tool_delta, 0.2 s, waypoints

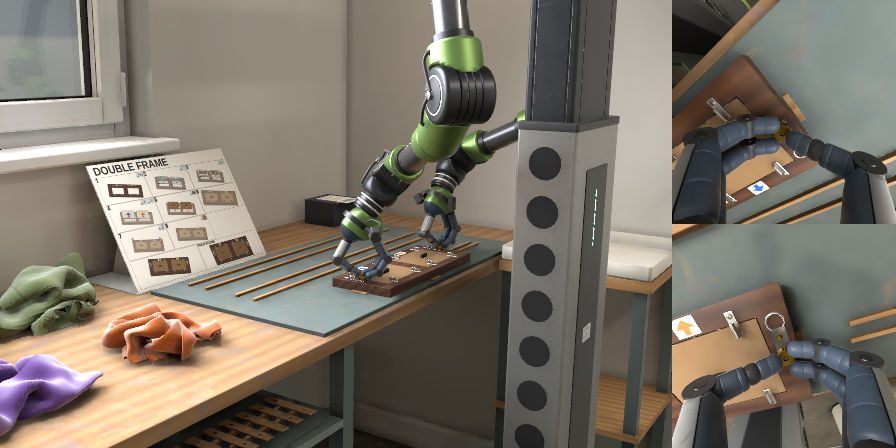R 255 473 1955, 1 100 0, 73 -1 68, 5, tips 0 -10 127, 12 12 131, -12 12 131. L 57 473 1675, 1 100 0, -97 1 -23, 5, tips 0 10 127, 12 -13 131, -12 -11 130. Base. Camera 508, 0 21 98, 100 0 0

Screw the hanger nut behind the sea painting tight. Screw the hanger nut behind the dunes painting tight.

R499500501500500566495t500512493i500489493m500488493 L501500501499500567495t500490494i500512494m500510494 B500500500
